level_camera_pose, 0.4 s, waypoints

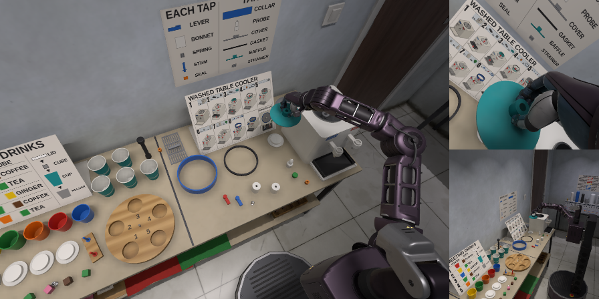R 258 696 617, -4 100 8, -42 -9 90, 20, tips 12 21 105, 21 53 106, 5 54 105, -8 36 47, -18 35 42. Base. Camera 988, 2 85 53, 100 -2 0
R565674404496600508458491590020t500500500i500500500m500500500r500500500l500500500 B500500500

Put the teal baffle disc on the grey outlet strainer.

R589671414496600508458491590005t503518495i498489496m500495498
